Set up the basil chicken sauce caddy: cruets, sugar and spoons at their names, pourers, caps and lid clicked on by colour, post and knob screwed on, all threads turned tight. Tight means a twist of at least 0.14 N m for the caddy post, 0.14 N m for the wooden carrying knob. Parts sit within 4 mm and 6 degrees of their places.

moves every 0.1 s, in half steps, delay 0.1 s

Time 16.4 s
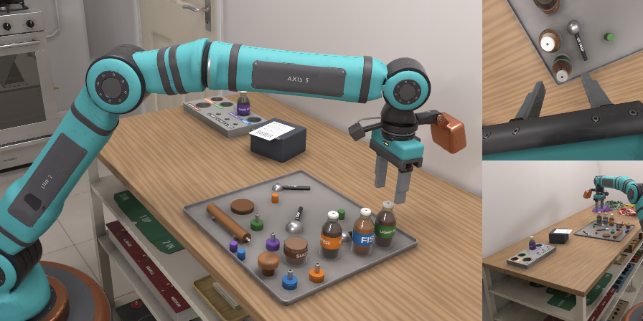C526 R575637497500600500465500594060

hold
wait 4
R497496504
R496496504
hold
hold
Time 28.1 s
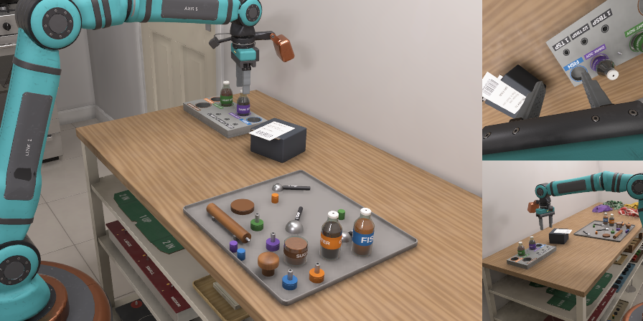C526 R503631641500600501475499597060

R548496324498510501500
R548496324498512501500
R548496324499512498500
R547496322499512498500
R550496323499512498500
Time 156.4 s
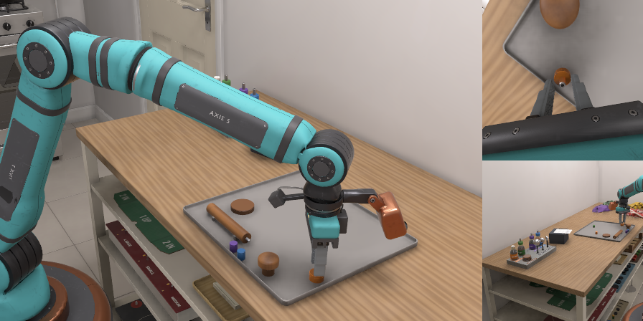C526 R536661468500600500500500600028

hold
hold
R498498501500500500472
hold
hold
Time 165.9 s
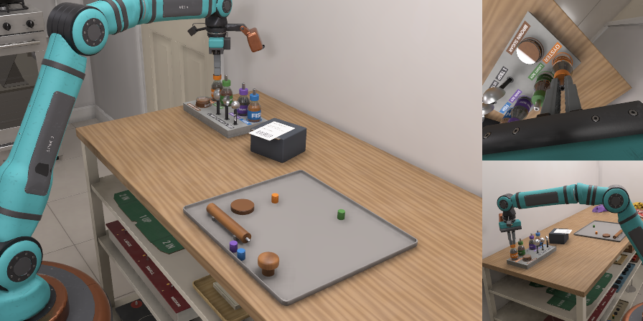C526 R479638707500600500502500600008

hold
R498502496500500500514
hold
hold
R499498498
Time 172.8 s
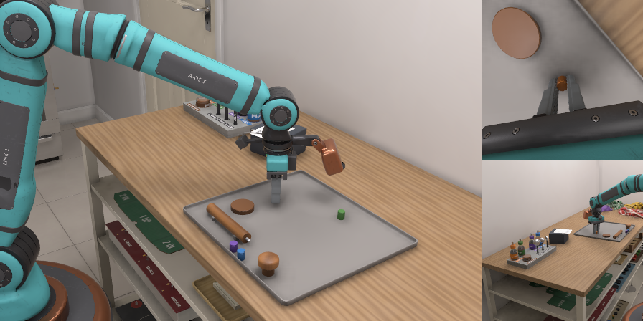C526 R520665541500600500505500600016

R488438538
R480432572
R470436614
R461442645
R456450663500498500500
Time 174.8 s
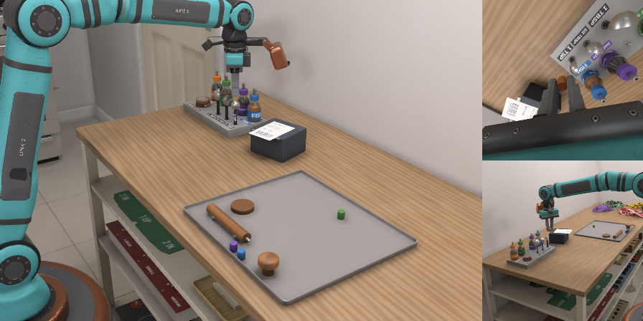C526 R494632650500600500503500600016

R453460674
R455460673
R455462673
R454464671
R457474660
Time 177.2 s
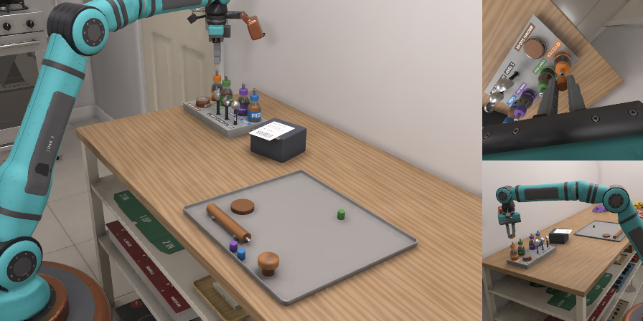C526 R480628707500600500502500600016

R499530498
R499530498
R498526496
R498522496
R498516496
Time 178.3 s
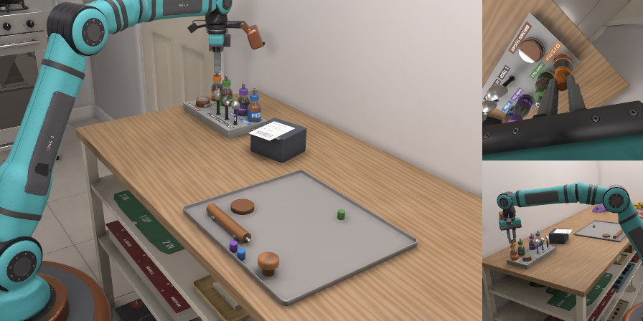C526 R479635707500600500502500600016

R499524498
R499522498
R499522498
R499526498
hold
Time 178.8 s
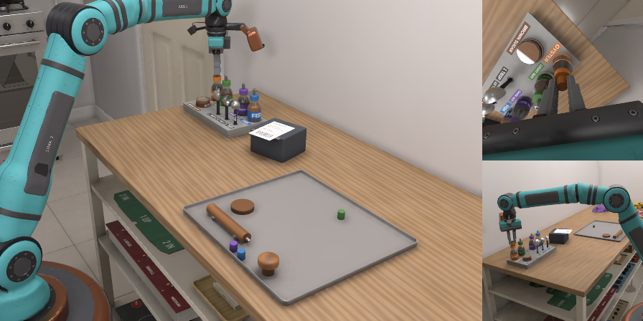C526 R479637707500600501502499600016

hold
R501516497
R501506497
R501498497
R499490498
R498488496
R498488496
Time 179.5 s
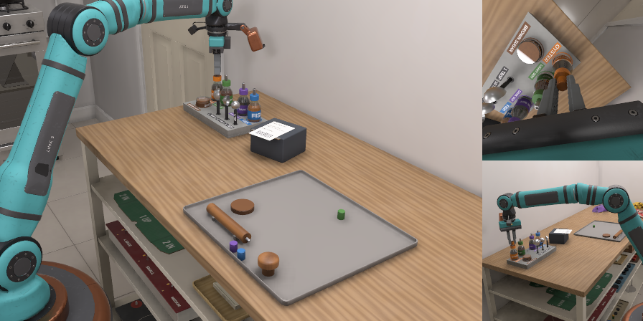C526 R480637707500600500502500600016

hold
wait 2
R499494498
hold
hold
R499498498
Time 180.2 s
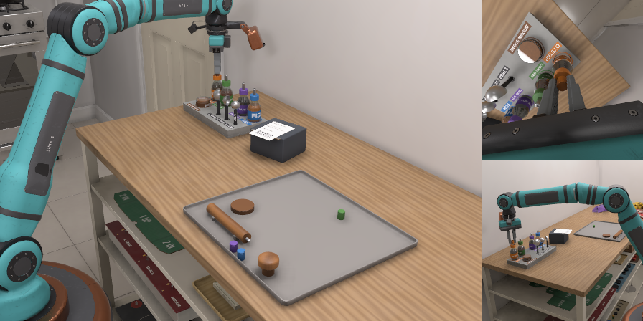C526 R480636707500600500502500600016

R499502498
hold
R498500496500500500513
hold
hold
hold
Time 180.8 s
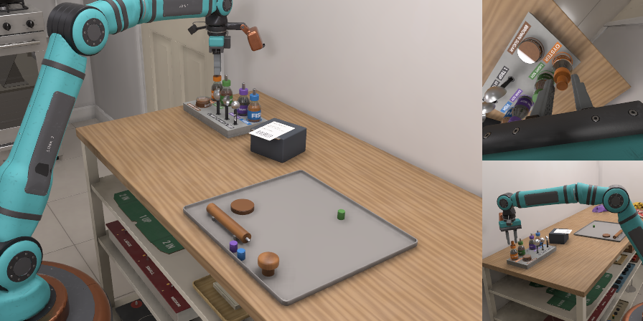C526 R479637707500600500502500600029

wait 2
R499478498
R502458490
R512448465
R527450433
R545466393
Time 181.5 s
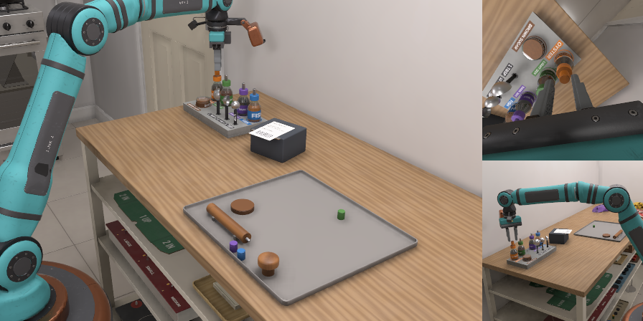C526 R481631704500600500503500600029

R558482361
R566496342
R568504332
R569508329
R570510328499502498506
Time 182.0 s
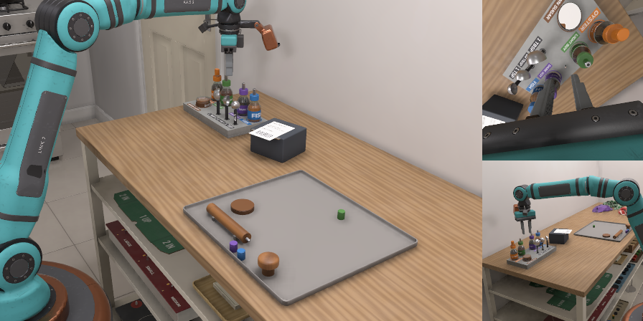C526 R493630676500600500503500600029

R570512328
R570512328
R570512328
R570512328
R570512328
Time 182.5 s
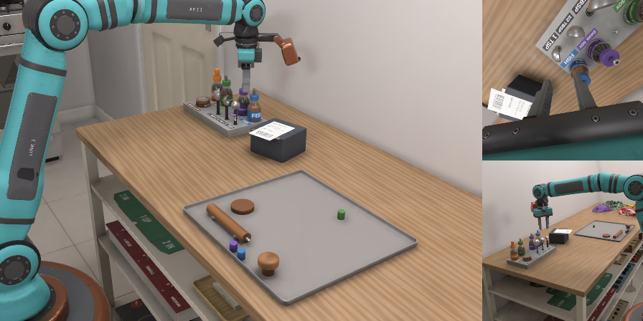C526 R506633644500600500503500600035

R570512328
R570512328500502500500
R570510328
R569510326
R569512326
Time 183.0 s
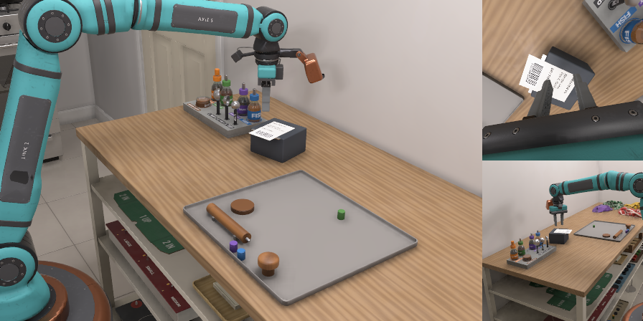C526 R519635612500600501504499600035

R572512327
R572514327
R571514330
R571512330
R571512330497502499500
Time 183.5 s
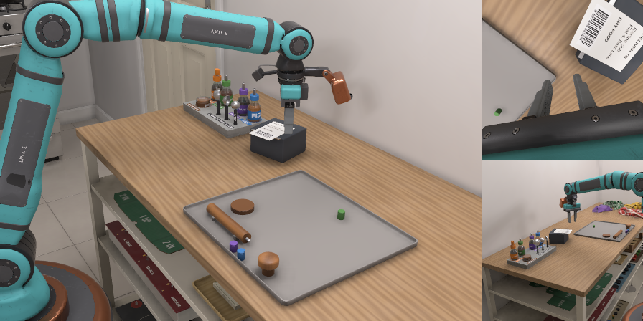C526 R533638580500600501504499600035

R570512328
R570514328
R571514330
R569516331
R569526334
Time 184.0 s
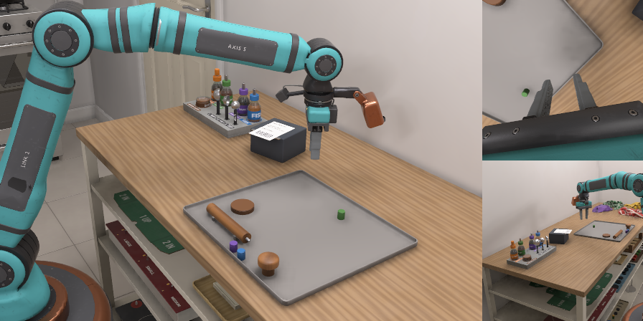C526 R546641548500600500505500600035

R563542345
R555558365
R540566402
R524566441
R511548472499500498500
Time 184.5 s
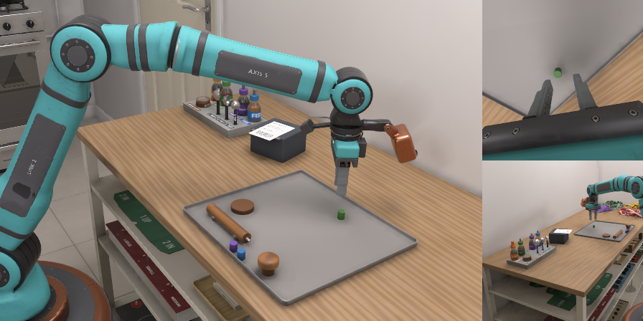C526 R556651524499600500505500600035

hold
hold
hold
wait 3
R497496504
R496496504
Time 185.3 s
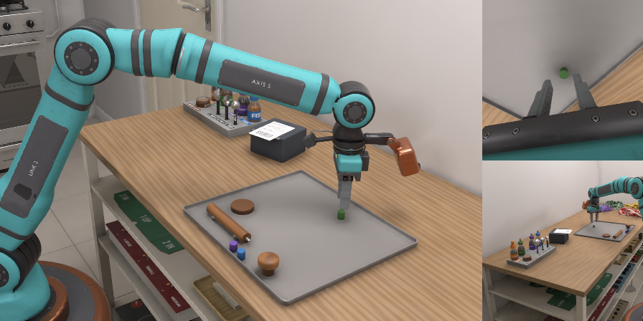C526 R557655522500600500505500600035

hold
R497496504
hold
hold
R499510503
R499524503
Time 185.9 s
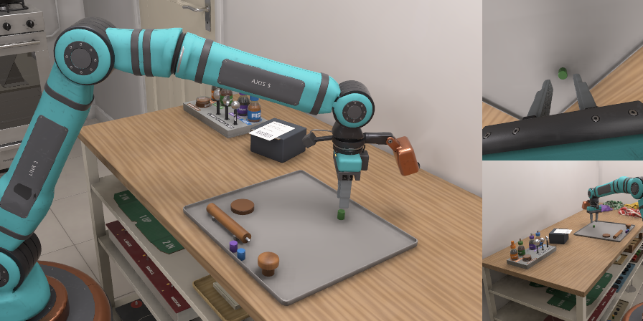C526 R557655523500600500505500600035

R499536503
R498542501
R498540501
R498534501
R498522501
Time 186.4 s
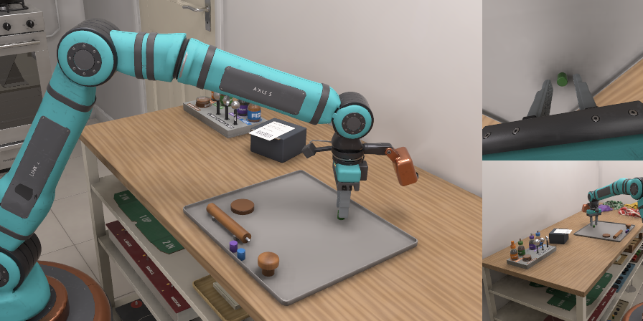C526 R557663523500600500505500600035

hold
R498504501
hold
R498498501500500500473
hold
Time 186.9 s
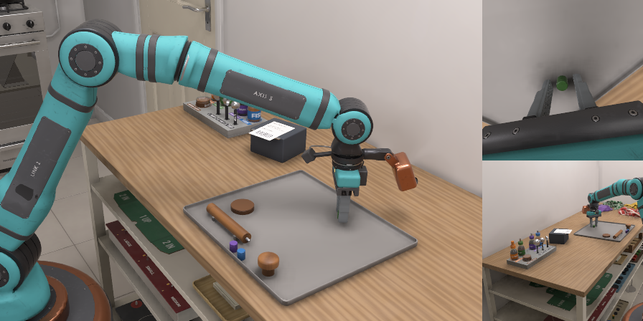C526 R557665523500600500505500600025

hold
hold
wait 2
R497478504
R494458510
R483438538
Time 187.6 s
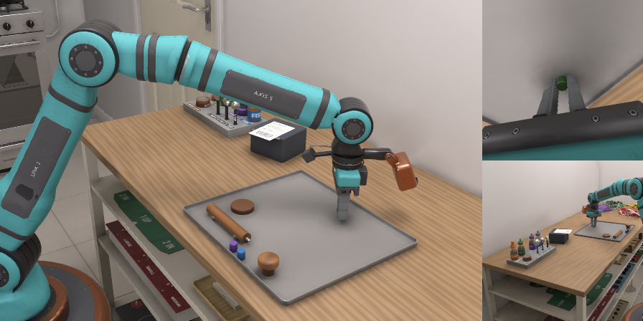C526 R557663523500600500505500600016

R469432572
R453434611
R442442639500502500500
R434452654
R430458663
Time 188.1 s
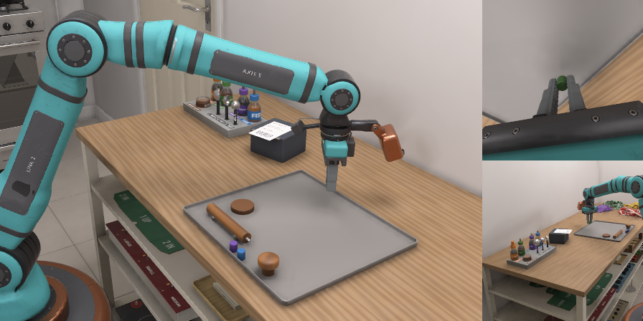C526 R550652542500600500506500600016

R429462666
R428462668
R428462668
R428460668
R430462667
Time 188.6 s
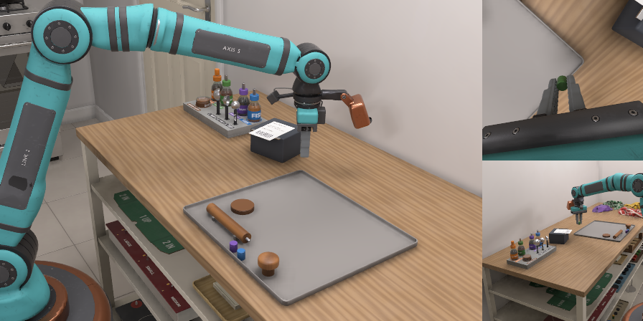C526 R537645573500600499506501600016

R429462666500502500500
R429464666
R430464667
R428462668503502501500
R427462666
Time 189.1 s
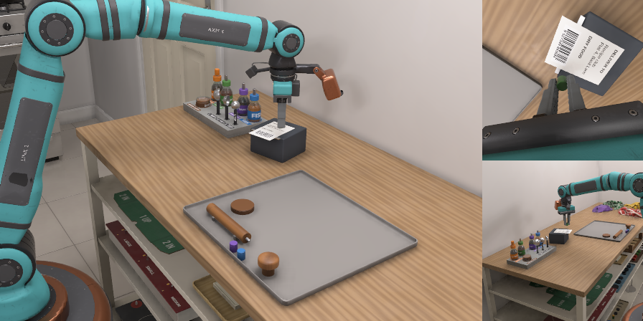C526 R524639605500600499507501600016

R429462666
R429462666
R429462666
R429462666500502500500
R429462666
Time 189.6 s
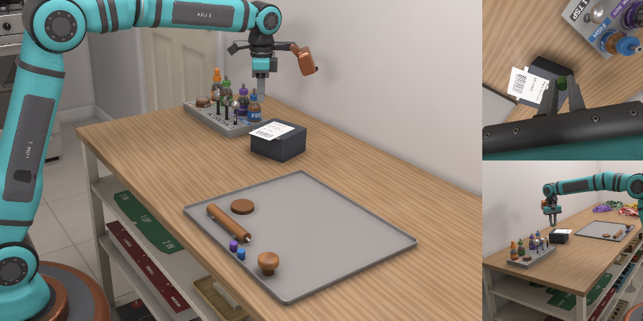C526 R511632636500600499508500600016

R429462666
R431462665
R431462665
R431464665503502501500
R430466663
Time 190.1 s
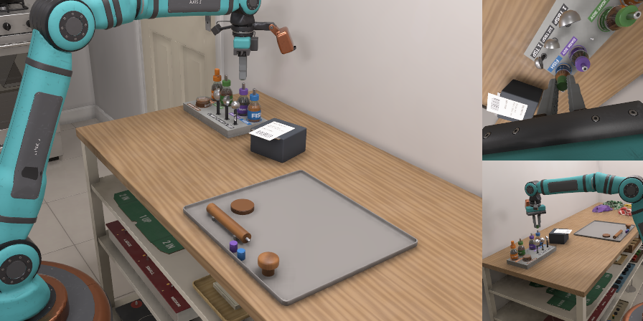C526 R499625668501600499509501600016

R434478654
R441490637
R455514601
R470528564
R482528531
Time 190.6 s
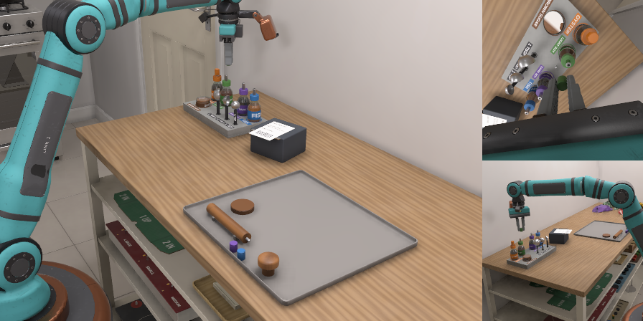C526 R488625693500600500509500600016

hold
hold
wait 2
R499498498
hold
hold
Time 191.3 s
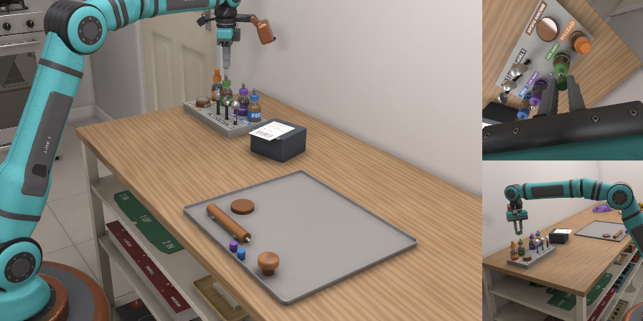C526 R488627695500600500510500600016

R500496496
R499496494
hold
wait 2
R500510496
R500524496
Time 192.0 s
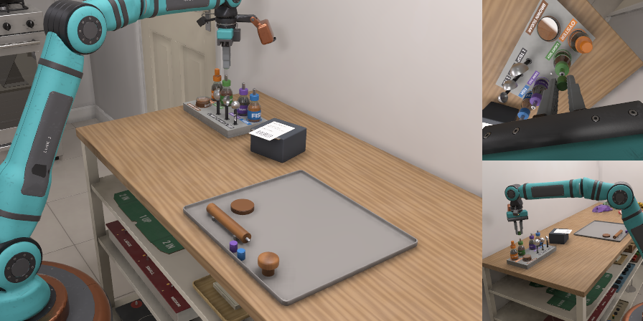C526 R488627694500600500510500600016

R498530496
R498530496
R498526496
R498522496
R499516498
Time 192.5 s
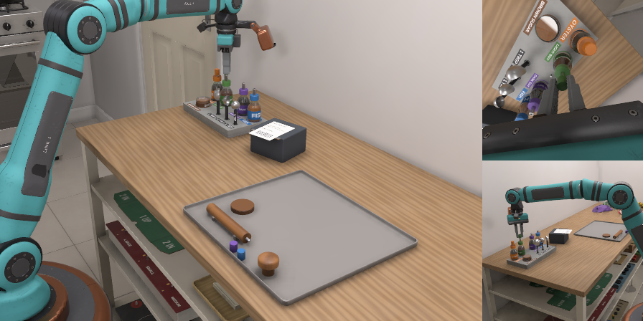C526 R488633694500600500510500600016

hold
hold
hold
hold
R498508496
R498518496
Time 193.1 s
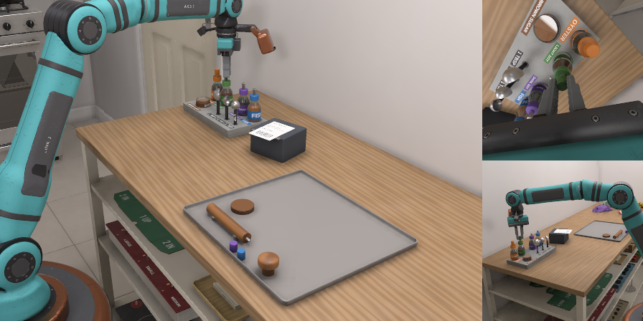C526 R488635694500600500510500600016

R498524496
R499522498
R499524498
R499528498
hold
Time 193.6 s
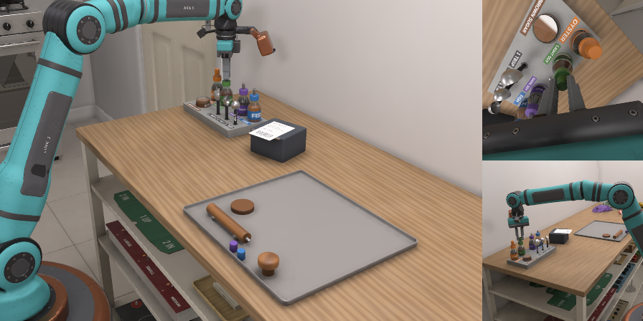C526 R488637694500600501510499600016

R501524497
R499516498
R499506498
R499496498
R499490498
R498488496
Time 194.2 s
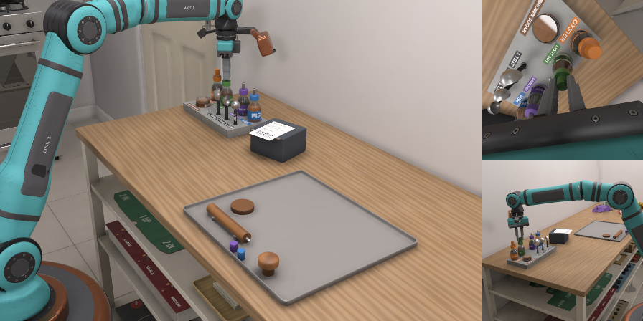C526 R488637694500600500509500600016

R498486496
hold
hold
hold
hold
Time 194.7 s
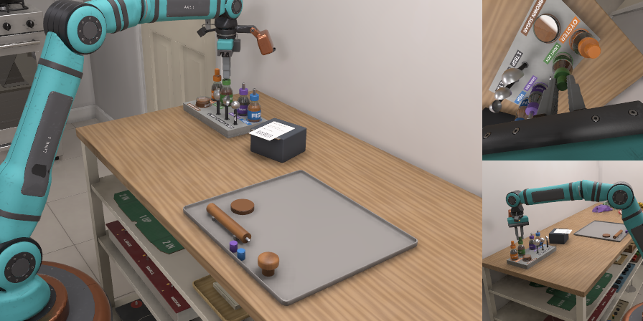C526 R488636694500600500510500600016

R499500498
R499502498
R499504498
R498500496500500500513
R498498496
hold
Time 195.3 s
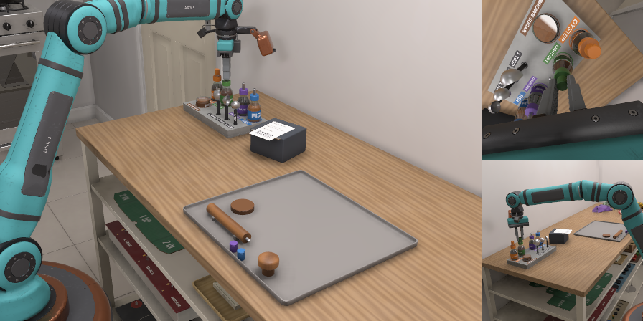C526 R488637694500600500510500600029

hold
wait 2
R498478496
R500460491
R501448466
R503450431500502500500
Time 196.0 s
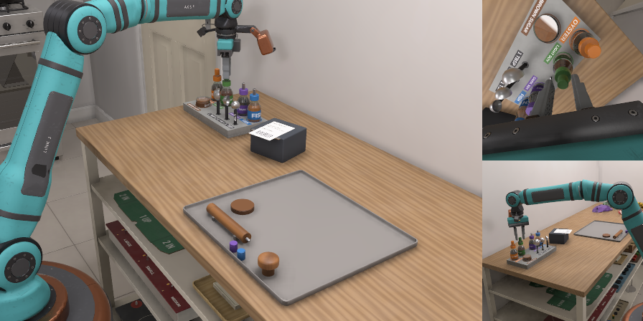C526 R488634693500600500510500600029

R506466387
R508482355500504500500
R509498335500504500500
R509506326500506500500
R509512321500506500500
